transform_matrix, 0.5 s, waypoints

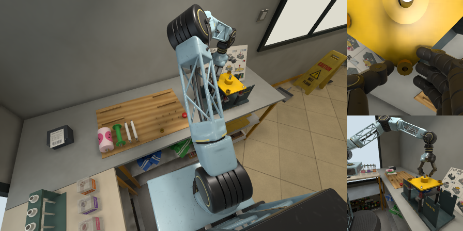R 723 -386 227, -1 0 -100, -66 75 0, 38, tips 0 -32 176, 30 28 178, 0 29 178, -30 28 178. Base. Head -19 53. Camera 10 179 888, 57 -20 -80, -33 -94 0
matrix: -0.752 -0.660 -0.007 0.723 -0.660 0.752 -0.002 -0.386 0.007 0.003 -1.000 0.227; gripper: 0.038; thumb: 0.000 -0.032 0.176; index: 0.030 0.028 0.178; middle: 0.000 0.029 0.178; ring: -0.030 0.028 0.178
base: 0.000 0.000 0.000
head: -0.335 0.927

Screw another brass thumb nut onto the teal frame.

matrix: -0.107 -0.994 -0.005 0.723 -0.994 0.107 -0.006 -0.386 0.007 0.004 -1.000 0.228; index: 0.030 0.029 0.178; middle: 0.000 0.030 0.178; ring: -0.030 0.028 0.177
